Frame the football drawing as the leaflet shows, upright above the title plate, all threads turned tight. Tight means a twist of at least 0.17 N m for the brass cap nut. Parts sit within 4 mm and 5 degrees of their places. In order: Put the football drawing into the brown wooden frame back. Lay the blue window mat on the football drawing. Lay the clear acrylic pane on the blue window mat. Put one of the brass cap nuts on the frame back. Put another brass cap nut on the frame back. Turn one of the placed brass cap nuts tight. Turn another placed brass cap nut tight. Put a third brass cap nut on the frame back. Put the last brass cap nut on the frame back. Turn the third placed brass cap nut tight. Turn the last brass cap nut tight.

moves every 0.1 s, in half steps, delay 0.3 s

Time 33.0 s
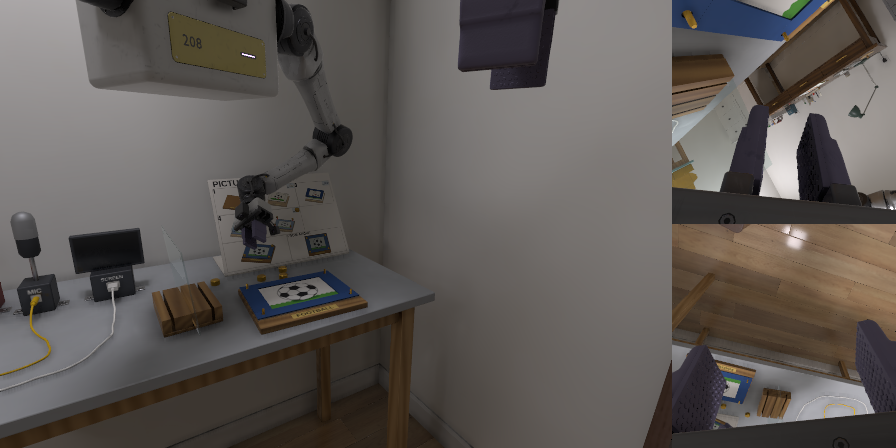C515 R530492312500600500447500415094e451455291 L448564457522557421579442480024e495504541

L435454433507454529500
L434456439507454529500
L433458445507454529500
L435460455507454529500
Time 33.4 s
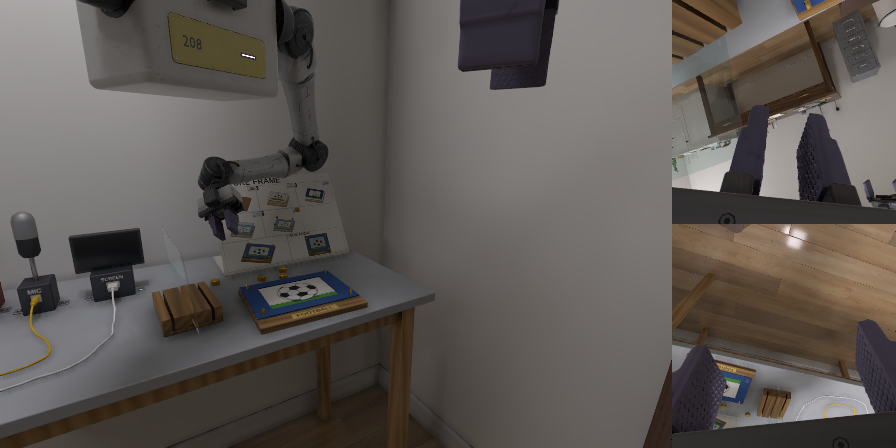C515 R529492312500600500447500415094e451455291 L435555443533567433592460505024e475514534

L437466465507454529500
L444484474505458526500
L454504480504466522500e437492465
L473516489502480512500
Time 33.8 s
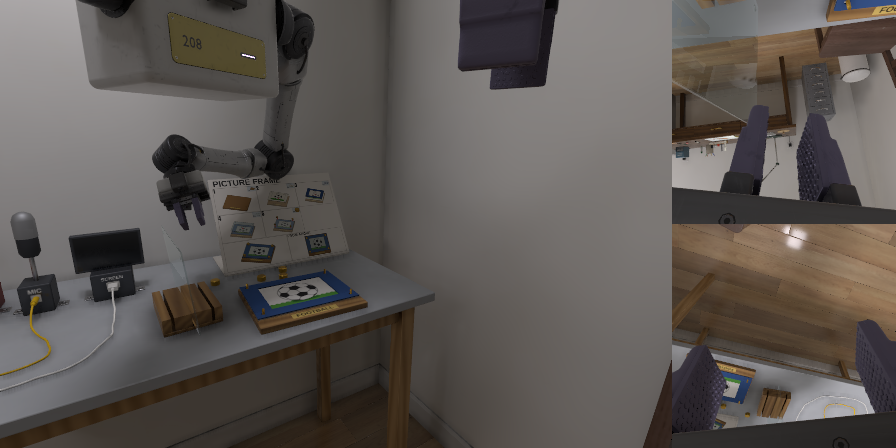C515 R529492312500600500447500415094e451455291 L422546432537578449592479534024e448518524

L491516496
L500512500
hold
hold
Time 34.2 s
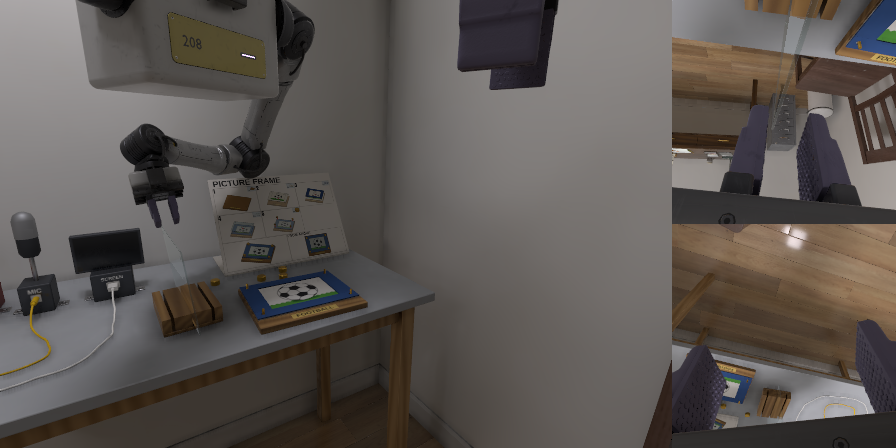C515 R529492312500600500447500415094e451455291 L412545428536585461583491555024e434516518

hold
L502518502
L505538503500500502500
L505552503
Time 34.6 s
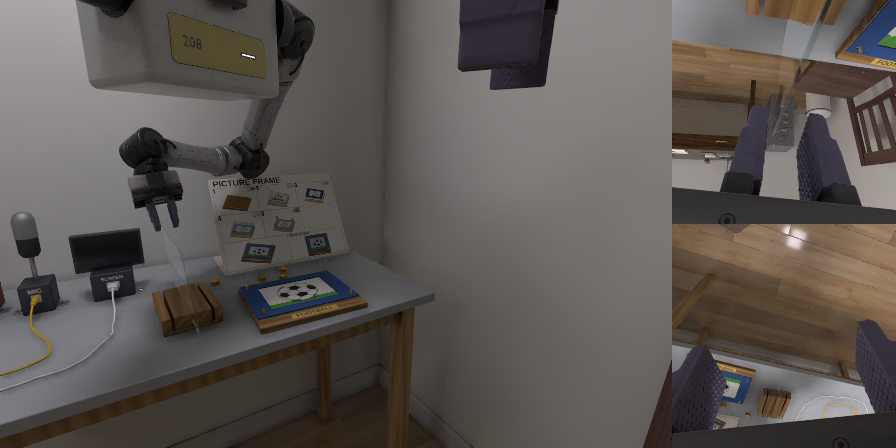C515 R529492312500600500447500415094e451455291 L412547428536585461583491555024e434516517

L503550504
L502538502
L502522502
hold
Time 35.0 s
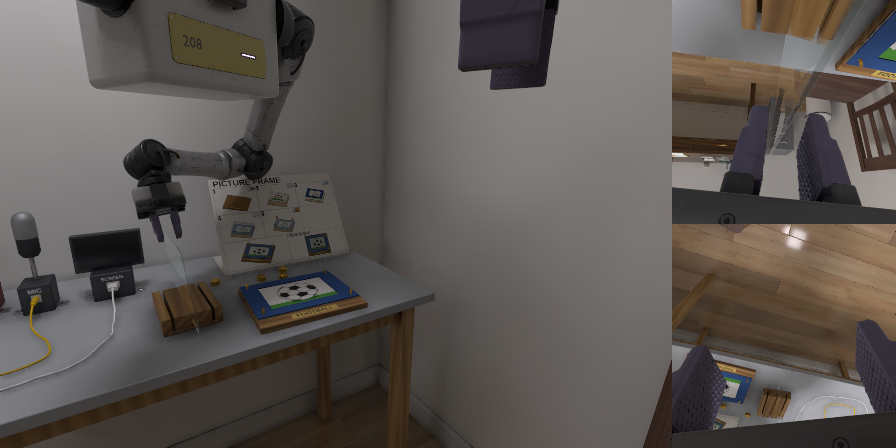C515 R530492312500600500447500415094e451455291 L413554428535585461583491555024e436518517

hold
L500500500
L500500500500500500476
L500502500
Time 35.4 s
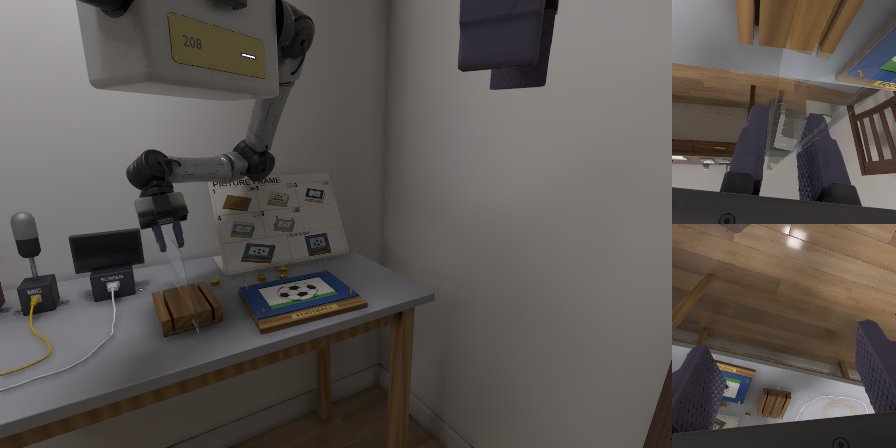C515 R529492312500600500447500415094e451455291 L413558428535585461583491555024e438518517

hold
hold
hold
hold
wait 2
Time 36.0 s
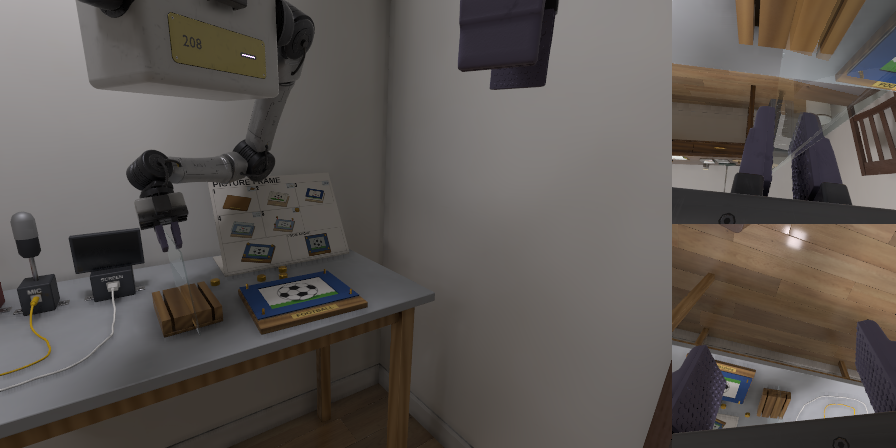C515 R529492312500600500447500415094e451455291 L413559428535585461583491555012e438519517

hold
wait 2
L498480498
L495456497
L493432497
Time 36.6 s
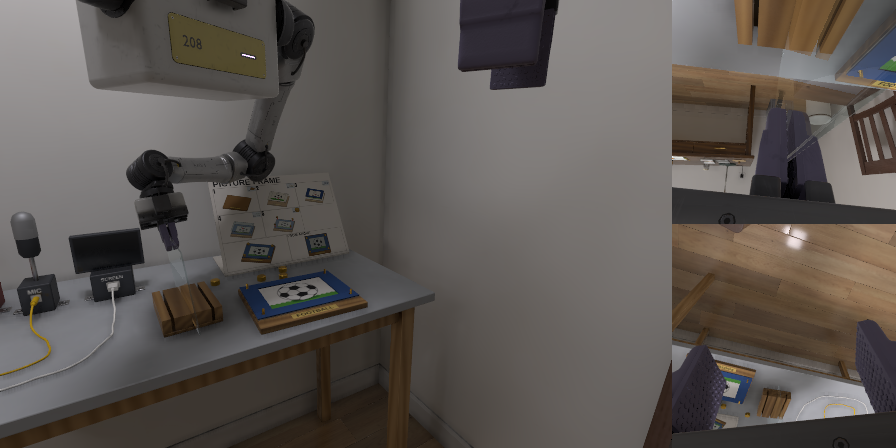C515 R530492312500600500447500415094e451455291 L413559428536585461583491555003e438519517

L495420495
L499414494500502498500
L505420495501506492500
L523440502496518480500
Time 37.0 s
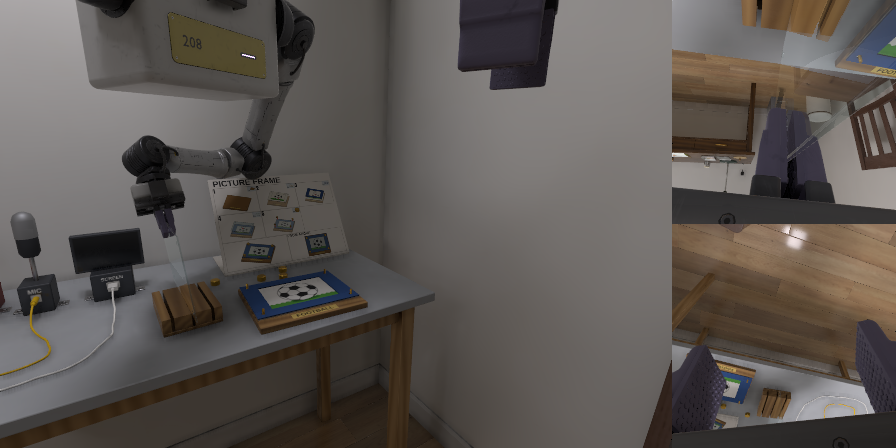C515 R529492312500600500447500415094e451455291 L413549428535585461583491555003e435517518

L538464507493532471500
L549482513489540463500e580522524
L550492517491542463500e593520528
L553506525491542463500
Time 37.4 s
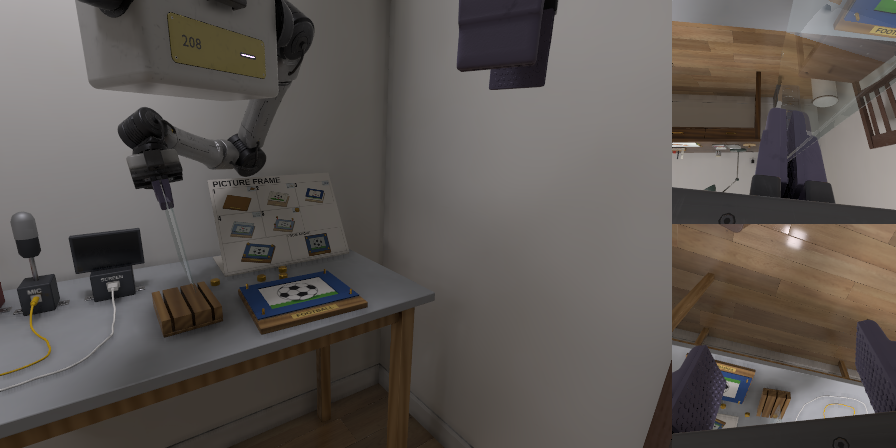C515 R529492312500600500447500415094e451455291 L415535428539581457586484548003e432515518

L559520532491542463500
L562536539489542463500
L563546545491540463500
L564552549491540463500
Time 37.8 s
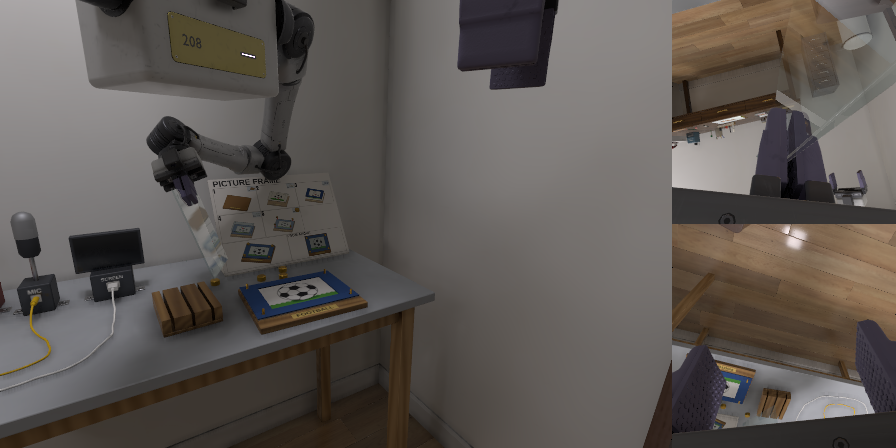C515 R529492312500600500447500415094e451455291 L426534432543567439590464523003e450518524

L564554549491540463500
L564556549491542463500e619462527
L564556549491540463500e607458519
L562554550491540463500
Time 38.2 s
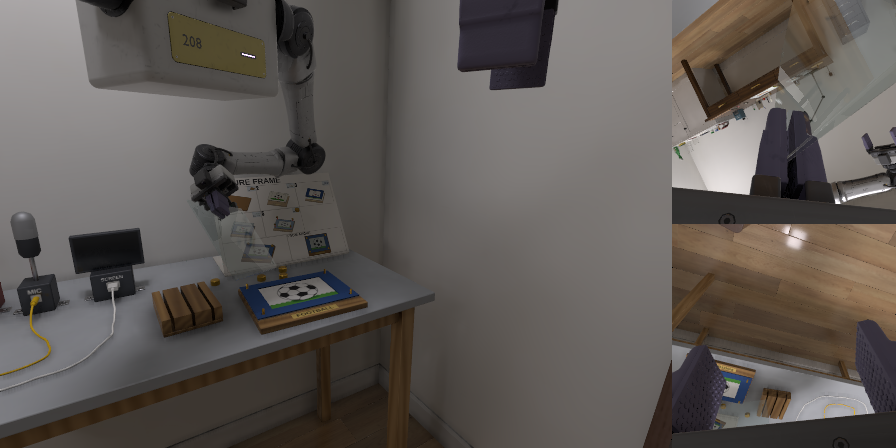C515 R529492312500600500447500415094e451455291 L438543441538551423581442501003e476515533

L558552548491540463500
L553550547491542463500
L551546543491542463500
L548544540491542463500
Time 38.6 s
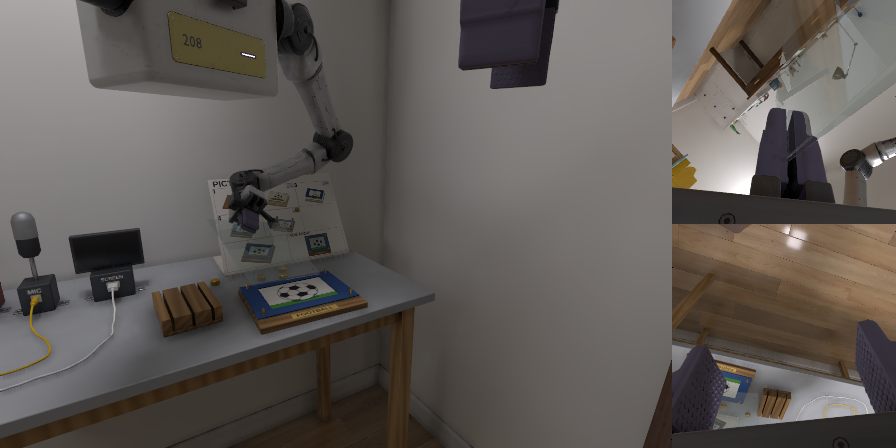C515 R530492312500600500447500415094e451455291 L451555451525537411561422484003e498507537

L544544539491540463500
L535546534492534467500
L527552527493528475500
L517554515495516485500
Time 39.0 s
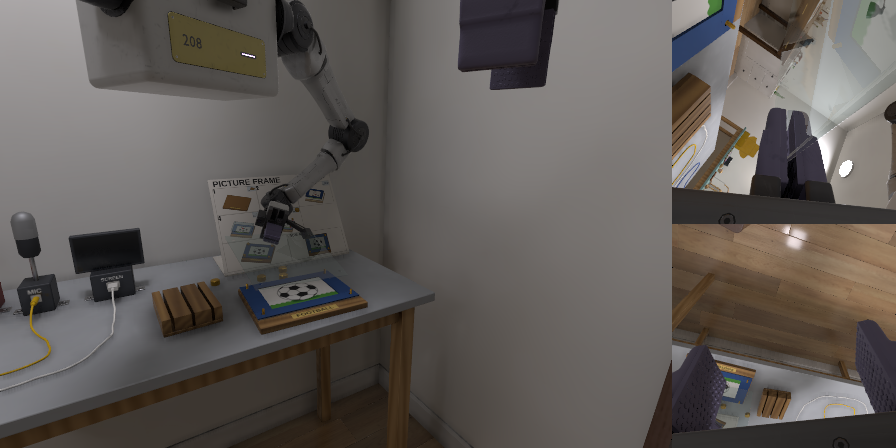C515 R530492312500600500447500415094e451455291 L461564460505527404532409476003e510499538

L509552506499508492500e501528473
L500538502
L500522500
L500510500
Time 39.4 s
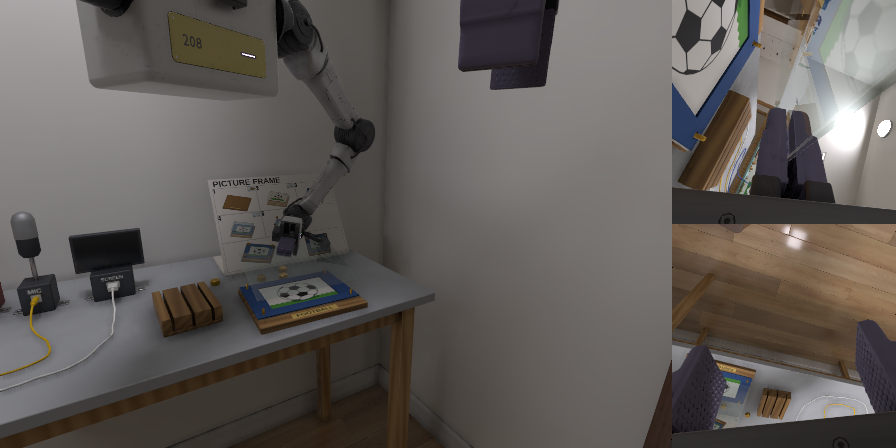C515 R530492312500600500447500415094e451455291 L467575465492523403513404476003e515499535

L500504500
L500500498498500498500
hold
hold
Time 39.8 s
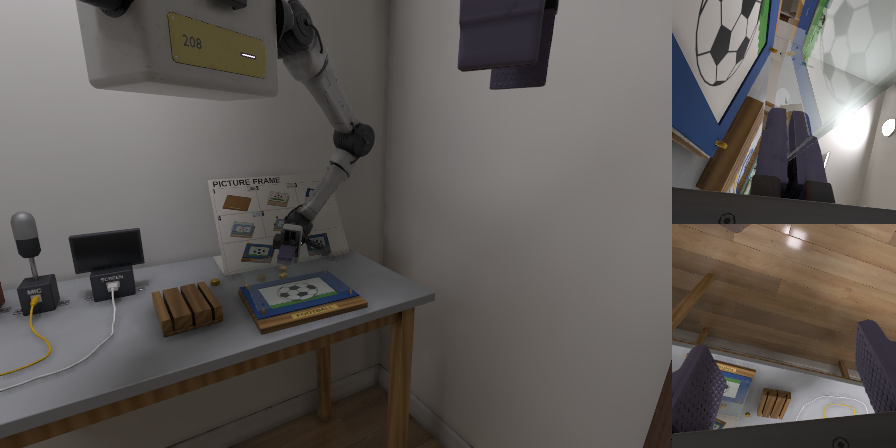C515 R529492312500600500447500415094e451455291 L467579465492524403513404475003e514503532

hold
L500506502
L502514502
L500518500
L500516500
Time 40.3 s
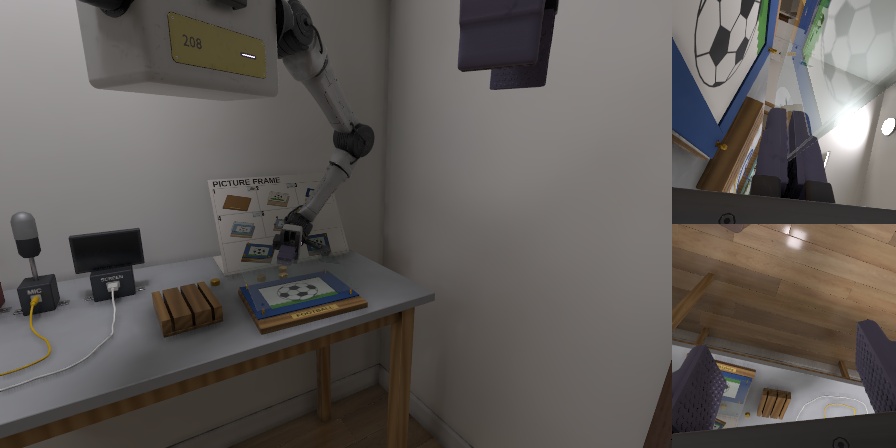C515 R529492312500600500447500415094e451455291 L467579464492523403512404476003e514503532

L500510500
hold
hold
hold
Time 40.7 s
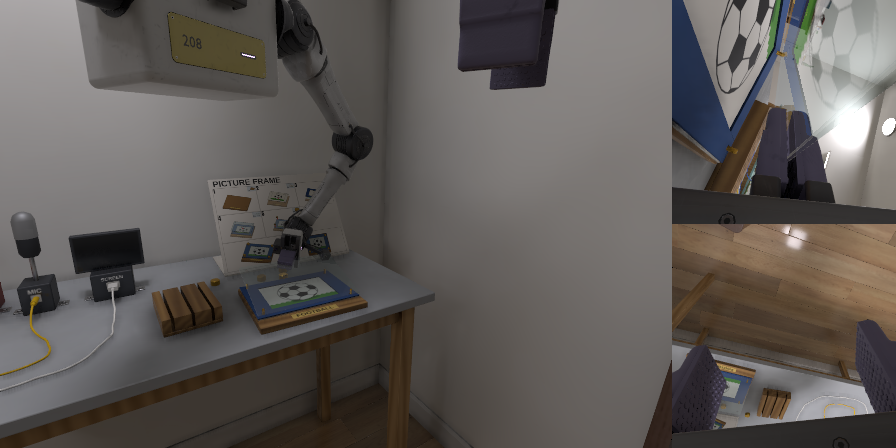C515 R529492312500600500447500415094e451455291 L467583465492523403512404476003e513505530

L500500500500500500521
hold
hold
hold
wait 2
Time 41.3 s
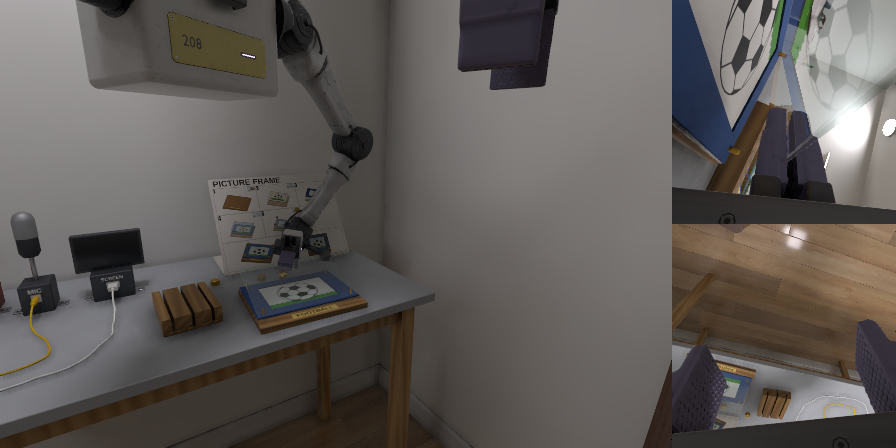C515 R529492312500600500447500415094e451455291 L467583465492524403513404475007e513505530

L499504504507500505500
L494514511518500511500
L491520518527500515500
L488520523532500517500
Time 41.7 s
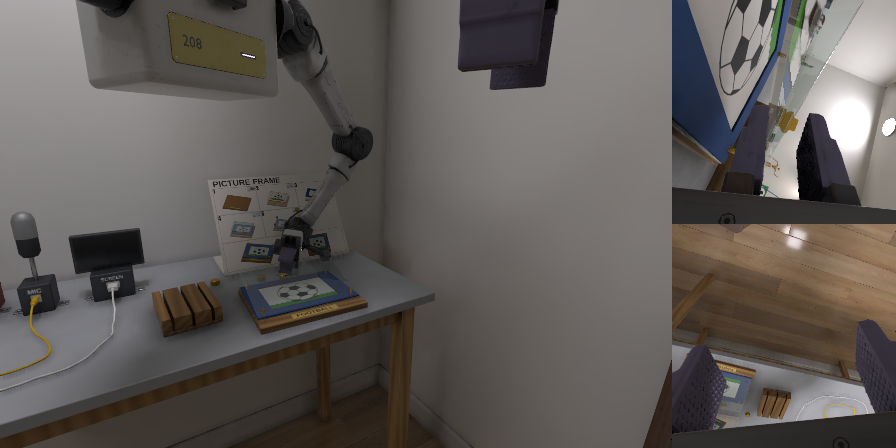C515 R529492312500600500447500415094e451455291 L467583465492523403512404476024e513506530

L488516525527500513500
L488510525518500509500
L488504521509500504500
L489500518
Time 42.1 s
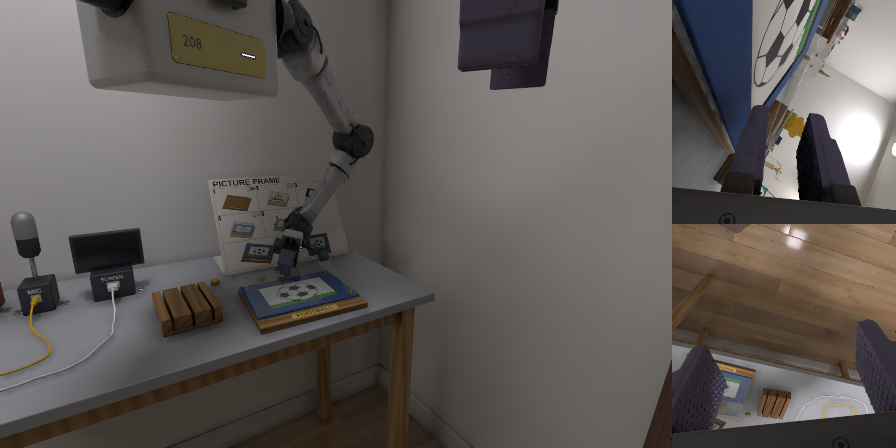C515 R529492312500600500447500415094e451455291 L465587468489538408521411460024e514503532

L492500514
hold
hold
L500500500
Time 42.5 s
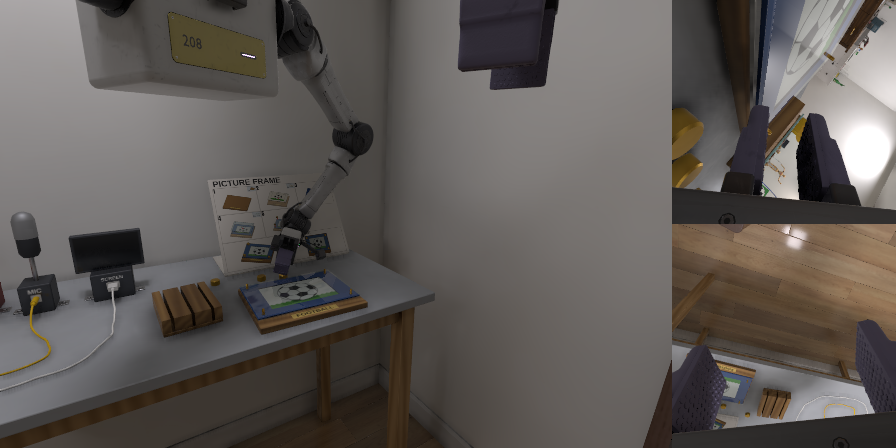C515 R529492312500600500447500415094e451455291 L463588472487545412525415453024e513502534

hold
L500490502
L498468502
L498456509507494503500
L499458514516482509500
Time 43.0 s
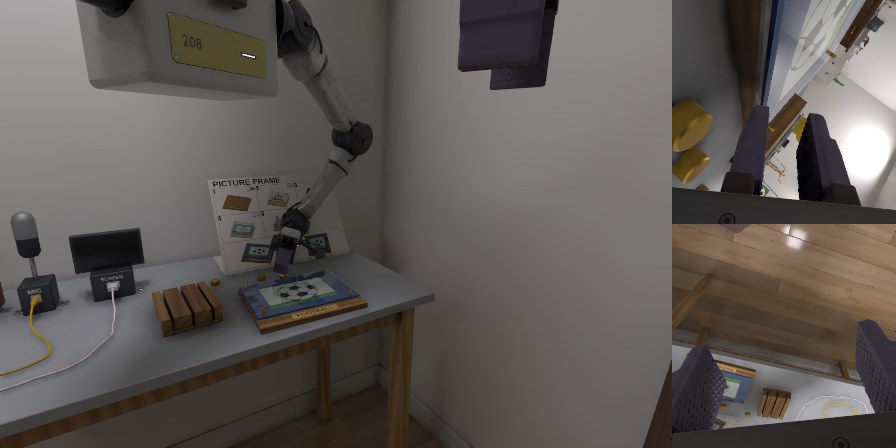C515 R529492312500600500447500415094e451455291 L462588473487545412525415453024e513502534

L497474519523470516500e493472530
L498492521528462519500e488484521
L498506523532458520512
L498512525532458520500
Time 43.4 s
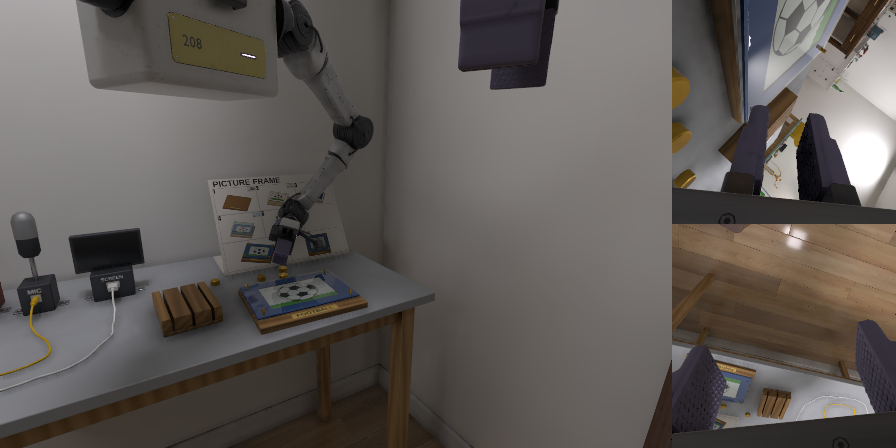C515 R530492312500600500447500415094e451455291 L462581475491549414529418450024e513496539

L497514527532458520500
L497514529533458522500
L497514529535458522500
L498514531534458520500
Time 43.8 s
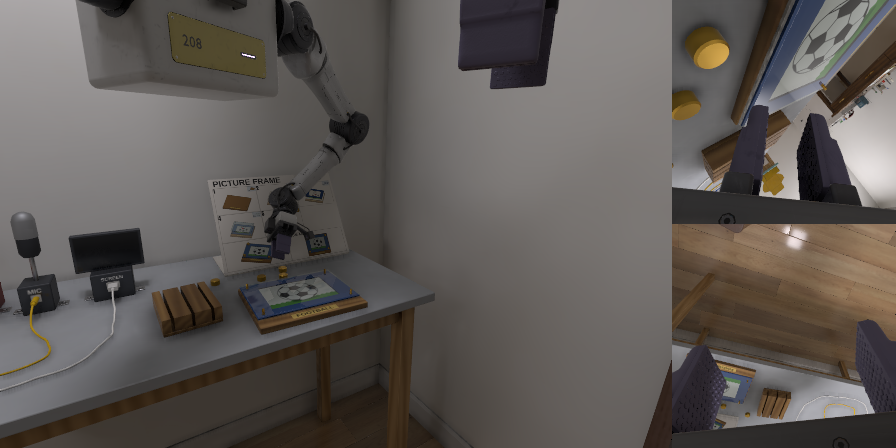C515 R529492312500600500447500415094e451455291 L462581479505567426555436446029e510493543

L498514531534458520500
L496512531532458520500
L497510529533458522500
L497508527535458522500
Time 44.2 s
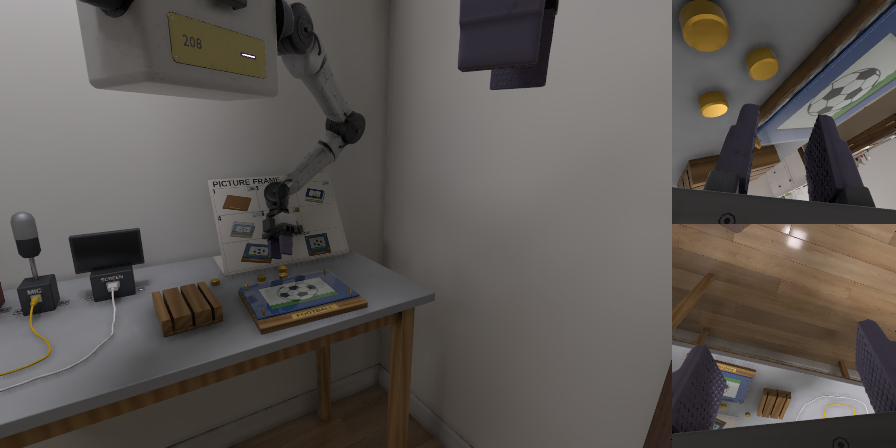C515 R529492312500600500447500415094e451455291 L461584485513583446578458454036e508493545

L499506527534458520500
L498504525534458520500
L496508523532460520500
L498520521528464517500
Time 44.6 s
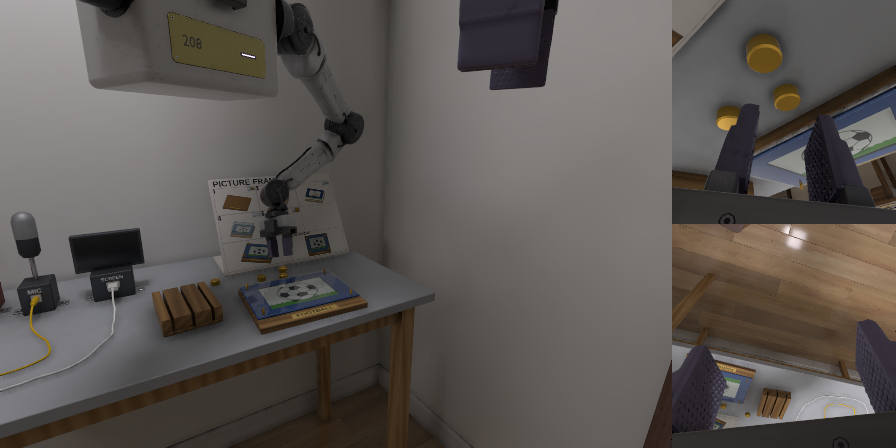C515 R529492312500600500447500415094e451455291 L460586491512595471594480472036e507493545

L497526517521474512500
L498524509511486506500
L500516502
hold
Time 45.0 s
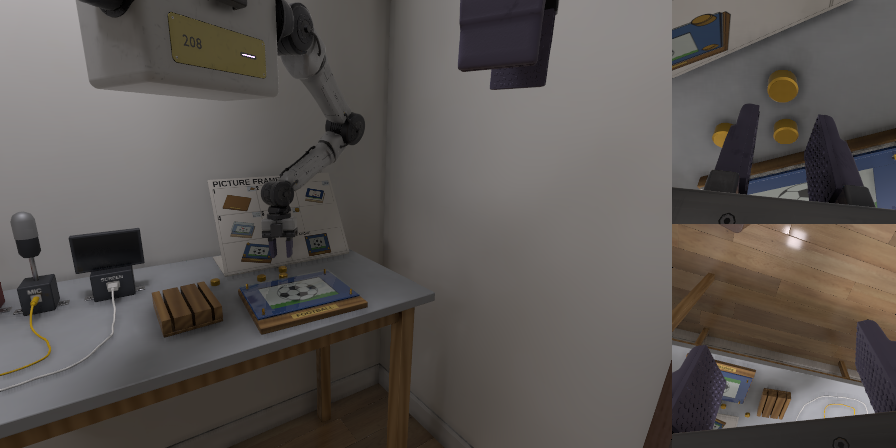C515 R530492312500600500447500415094e451455291 L460588496503600495600497497036e508495544

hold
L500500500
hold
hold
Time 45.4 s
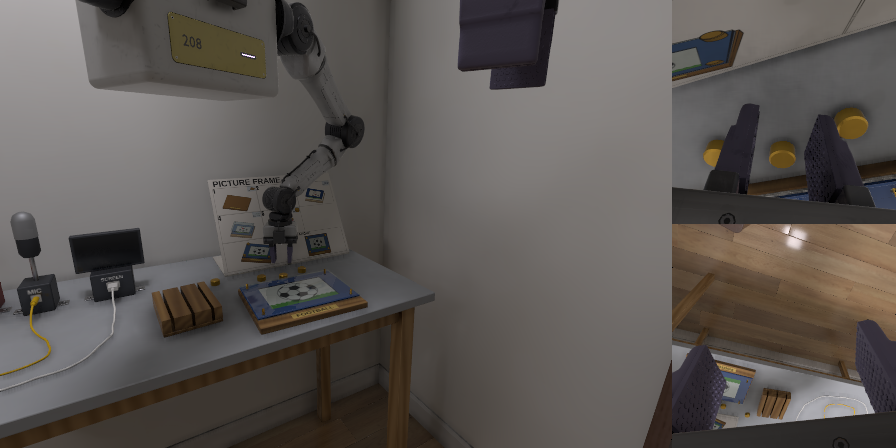C515 R529492312500600500447500415094e451455291 L460591497500600500600500503036e507497542

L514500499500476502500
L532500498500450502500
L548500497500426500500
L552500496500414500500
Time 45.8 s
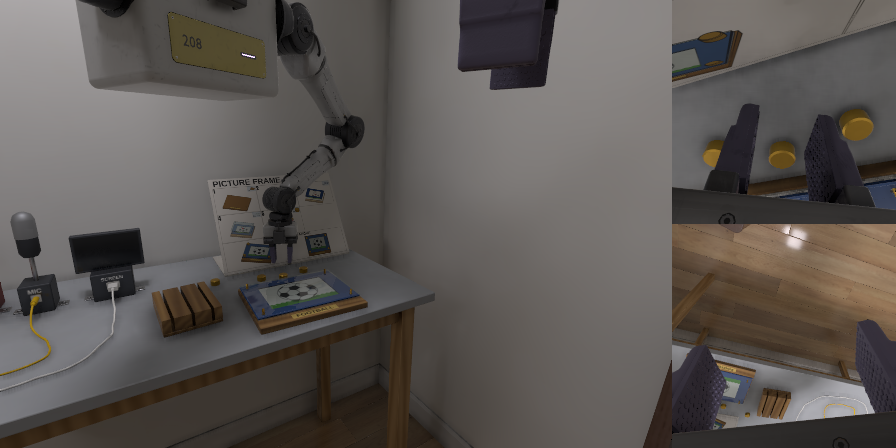C515 R529492312500600500447500415094e451455291 L460591497500600500600500503036e507497542

L552500496500414500500
L548500497500424498500
L532500498500448498500
L516500499500470500500
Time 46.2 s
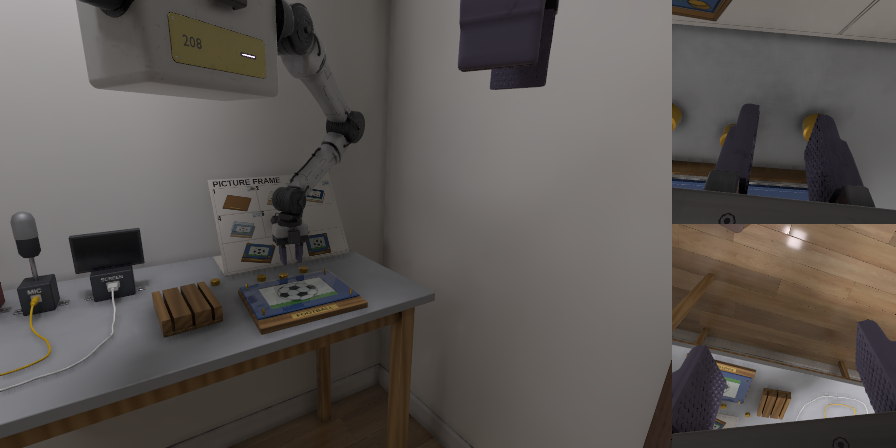C515 R529492312500600500447500415094e451455291 L468592497500600500588500547036e508493545

L506500499
hold
hold
hold
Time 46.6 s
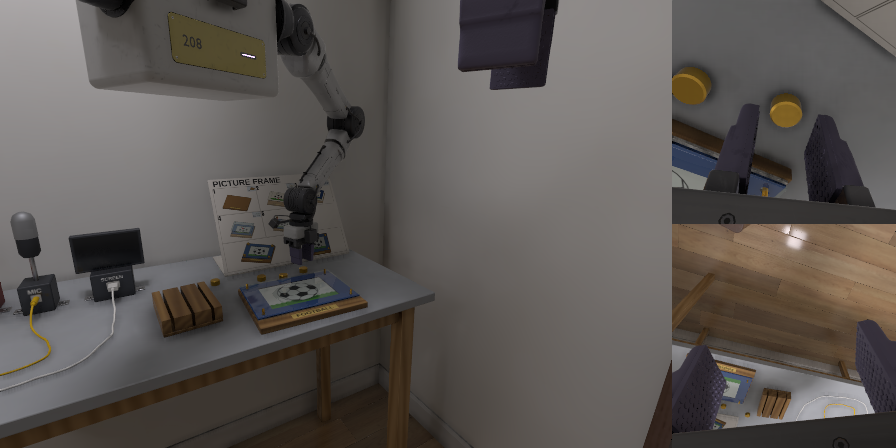C515 R529492312500600500447500415094e451455291 L475591496500600500562500578036e508490547

L500520500
L500540502
L500542500
L500528500
L500514500
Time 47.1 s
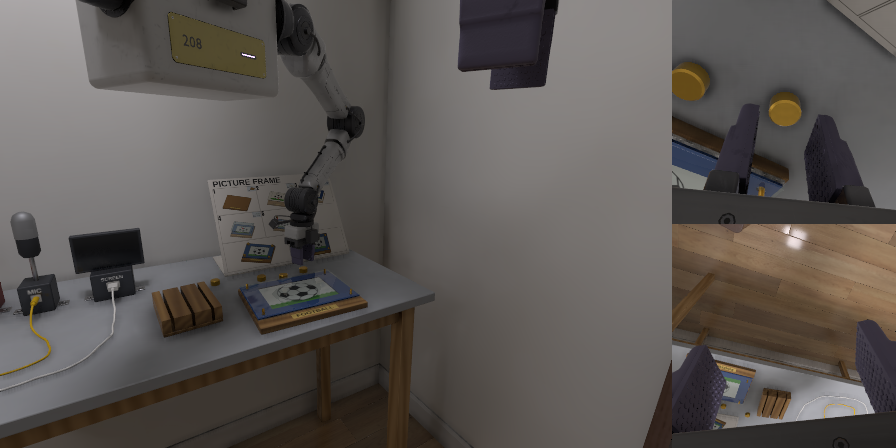C515 R530492312500600500447500415094e451455291 L476593496500600500562500579036e508491546

hold
hold
L500500500500500500464
hold
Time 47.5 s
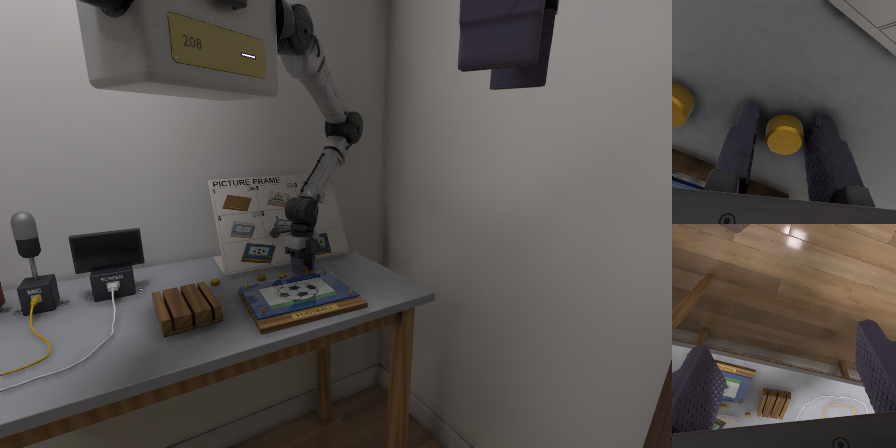C515 R529492312500600500447500415094e451455291 L475599496500600500562500579036e507495544

hold
hold
hold
hold
hold
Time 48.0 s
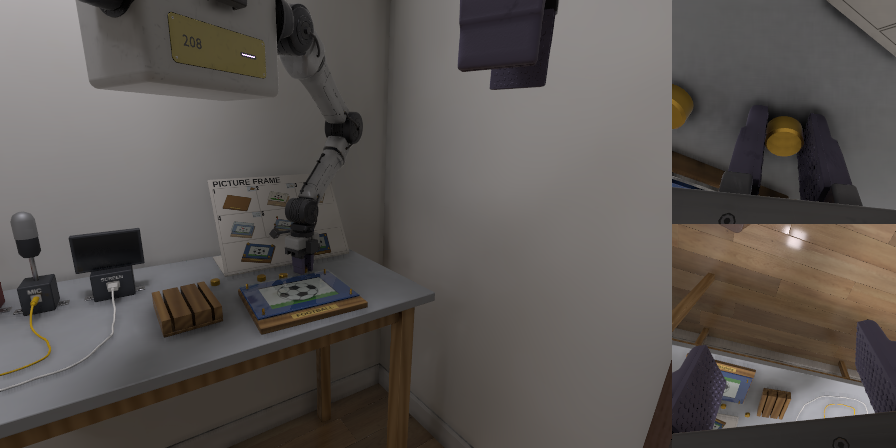C515 R529492312500600500447500415094e451455291 L475599496500600500562500579024e507495544

hold
R500502502
R499508508504502499500
R500518522510504498500
R499532539516506499500e496514501
R498544555522508500500e498516502
R493556572531512500500e492524501
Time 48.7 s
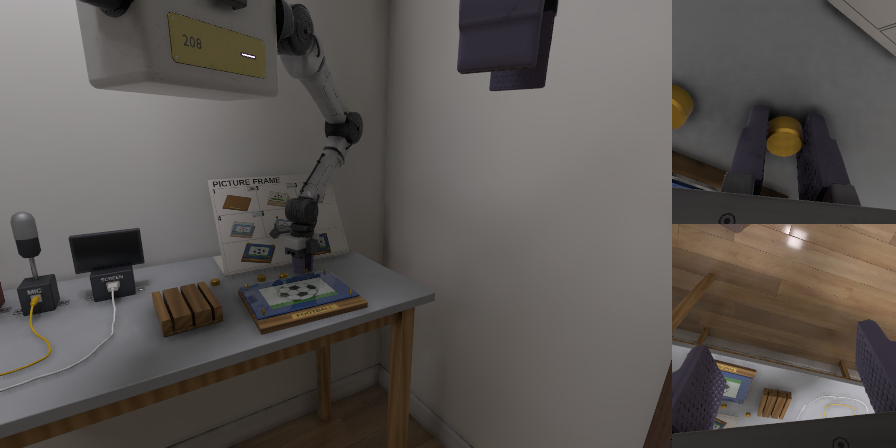C515 R530492313500600501447501415094e451456291 L476599496500600500562500579024e507495544

R488562592539518501500e492534503
R483568607546524506500e491540506
R477566620553530511500e489546508
R469564632558538516500e485550509
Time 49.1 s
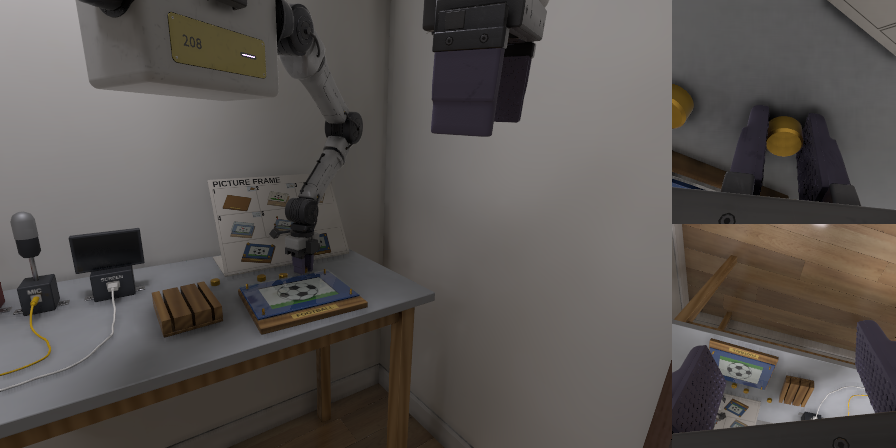C515 R529501323501599516442514420094e450459292 L476599496500600500562500579024e507495544

R463558641564544525500e481554510
R456548644567550534500e480556512
R453538643571556544500e476558513
R450530635571562554500e472560515
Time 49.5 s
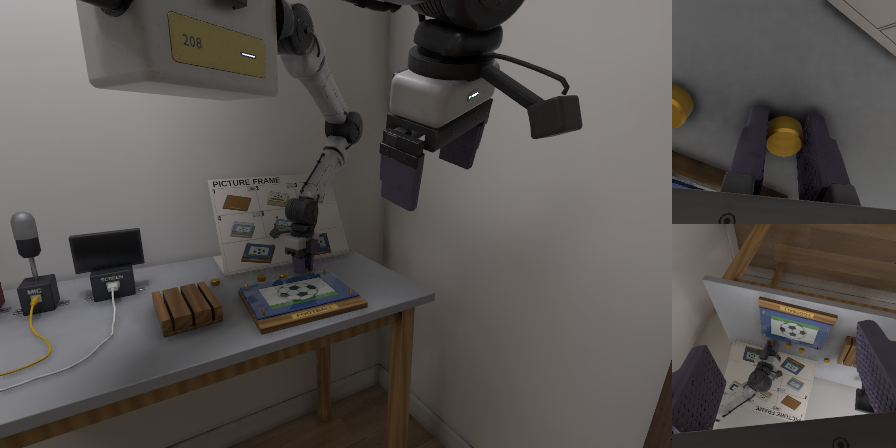C515 R525514347502587549426534442094e448468293 L476599496500600500562500579024e507495544

R452524625569564567500e471562518
R452522615567566577500e467560518
R455524600565568586500e465560521
R455530586560568595500e461558521
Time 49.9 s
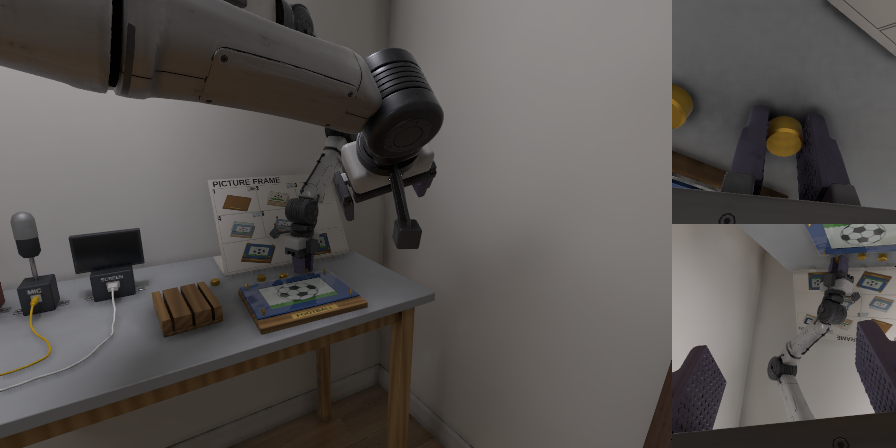C515 R515523376507556582403525491094e444480296 L476599496500600500562500579024e507495544

R454538572555566600500e460556524
R450548562551562602500e458552524
R442556551544558604500e458548524
R433564545537554603500
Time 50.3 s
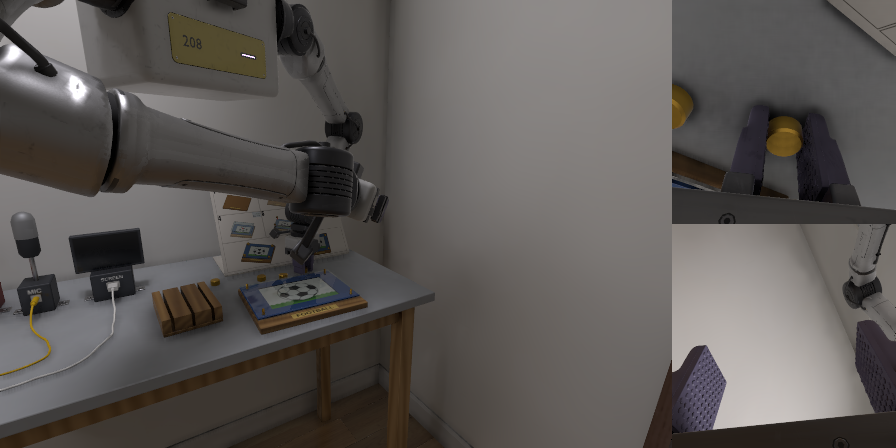C515 R506528397526525593415461535094e438491300 L475599496500600500562500579024e507495544

R426566540531550600500
R419568537526544595500e462534523
R413564534519538590500e464532523
R408558531513532583500e465528521
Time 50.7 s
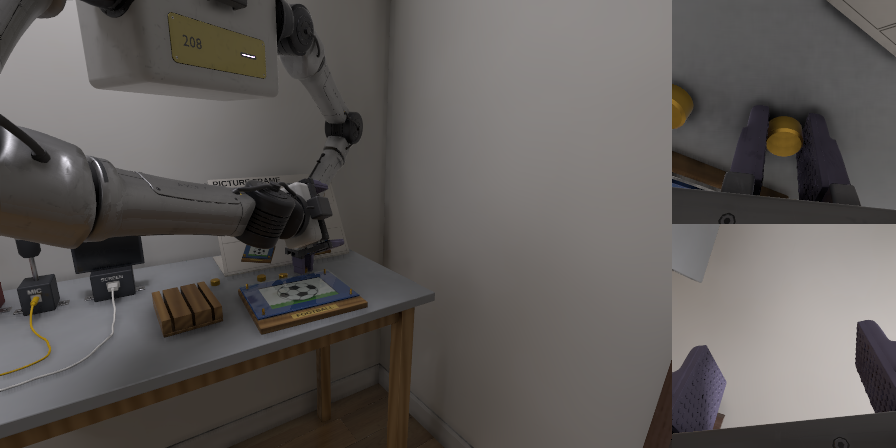C515 R495539408548524584482408536094e429502305 L475599496500600500562500579024e507495544

R409550527510528573500e473522517
R418540521505522562500e476516515
R426532520504518552500e480514512
R440522515502512542500e485510509
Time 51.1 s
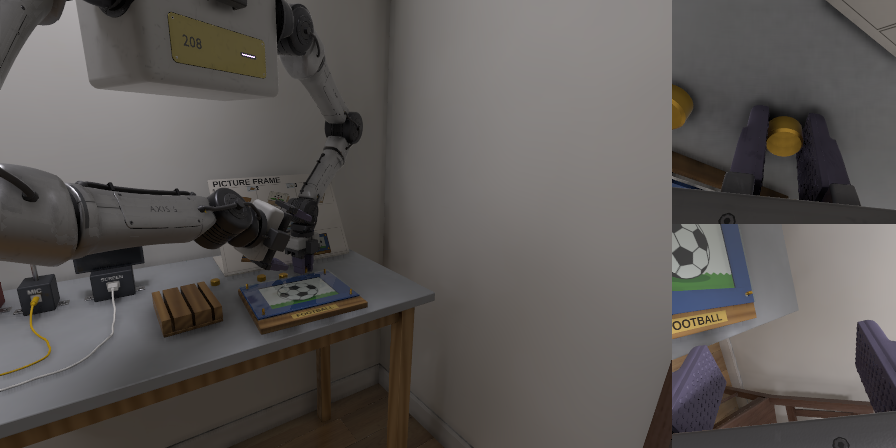C515 R477552415549544575550415517094e421508310 L475599496500600500562500579024e507495544

R455514510502508530500e491508506
R474506505501504518500e494504503
R488504502499502506500e498502502
hold
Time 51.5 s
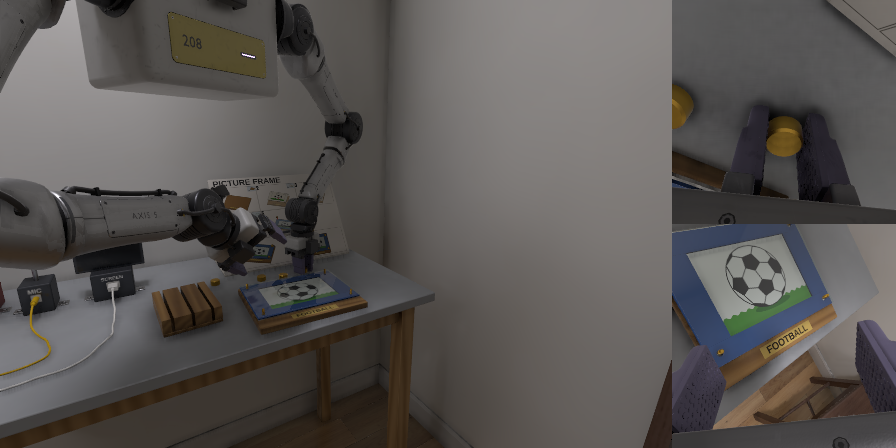C515 R462559419539559570580441506094e417511312 L475599496500600500562500579024e507495544

hold
R502500500500500500500
R500500500500500500460 L500498500
R485504509495504505460 L500482500
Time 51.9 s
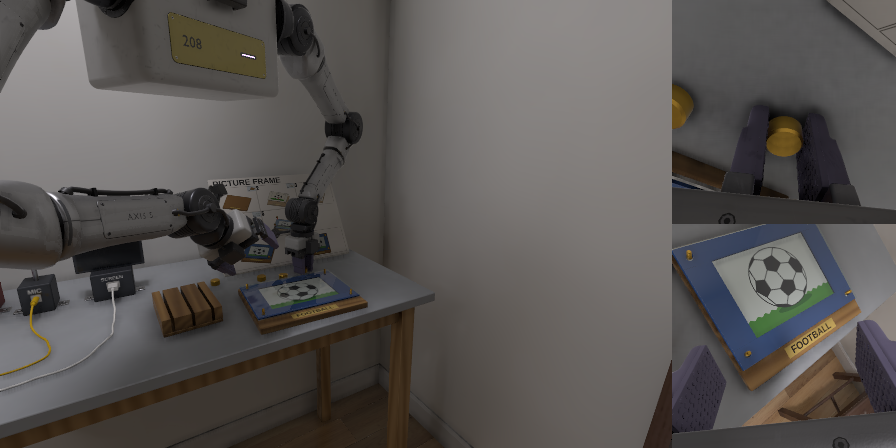C515 R458560420536562570585447504094e416512313 L475599496500600500562500579023e507495544

R467510518488506510460 L500460500500496500500
R447516532481510516460 L498438498500480500500
R436522538477512518460 L499430494500460500500
R427524544475514519463 L497448486500430500500
R427526544475514519500 L496476480500406500500
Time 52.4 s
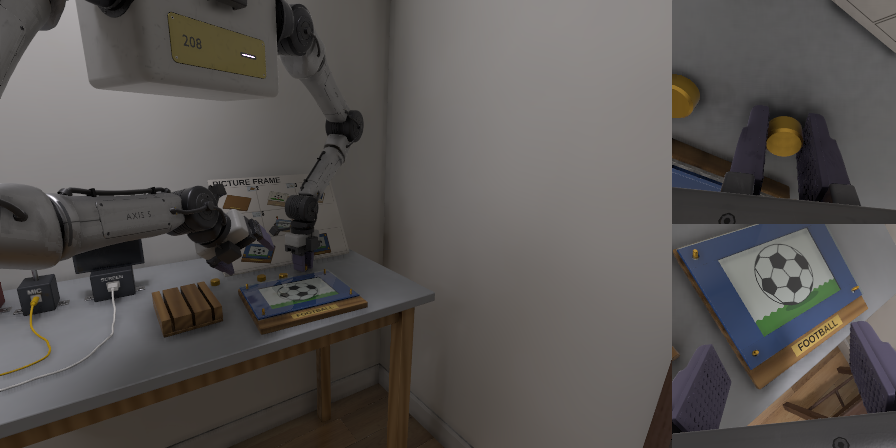C515 R455561422535566566587450504082e414514315 L476596496500600500561500579023e507492545

R429528544475512519500 L496494476500392500500
R431528543477512518500 L496498476500390500500
R431528545479512518500e467530575 L496498478500390500500
R429530548479512518500 L494498477500390500500
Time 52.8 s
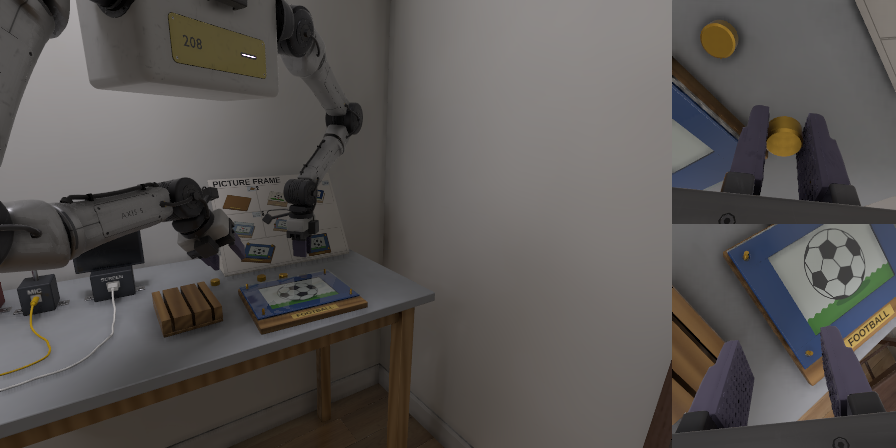C515 R441565430531580551593462503046e405523328 L475585494500600500520500598023e506488549

R431530547479510518500 L496498476500388500500
R431528547479510518500 L496496478500388500500e458514504
R429528548479510516500 L496496478500388500500
R431526547479512516500 L498498478500390498500
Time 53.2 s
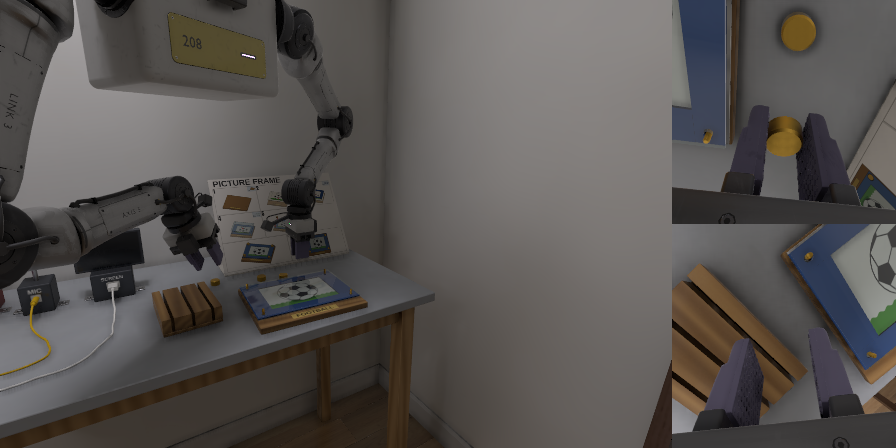C515 R427571439523591535597475500036e398529343 L474585489500600500446500584023e499490551

R429524548479512518500 L496498476500388500500
R431524547479512518500e470502581 L494498479500388500500
R433526547479510516500e476498580 L496498478500390500500
R437528544481510516500 L496498478500390500500
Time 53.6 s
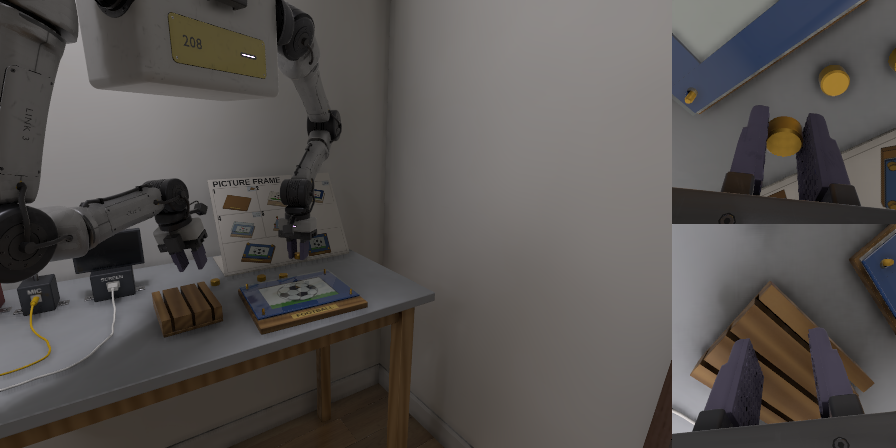C515 R413577449514597520599486496036e390532360 L473584484500600500402500521023e489493551

R453532533486506513500 L496496476500390500500
R471536520491504508500 L496498476500388500500
R487532506 L498498476500390500500
R494522503 L496498476500390500500
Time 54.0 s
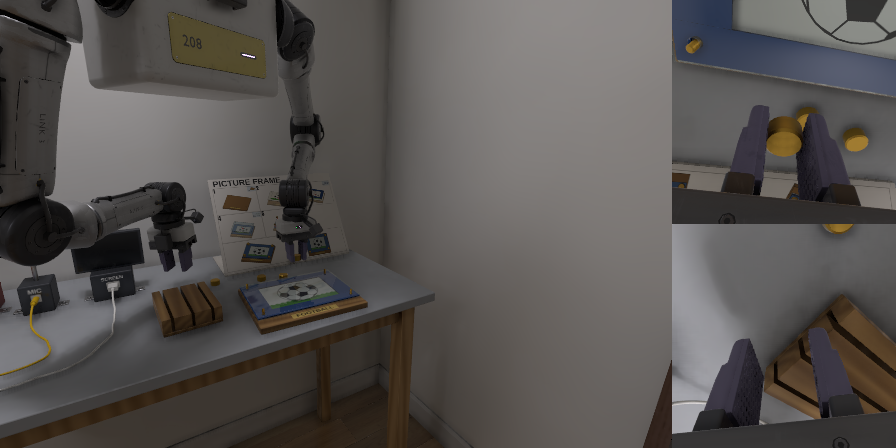C515 R399582459503600504599497489036e384532376 L473584480500600500416500446023e473497551

R500512500500500500500 L494496477502390500500e381514449
L496496476502390500500e380512437
L498496478500390498500e382510424
L496498478500390498500e384508412
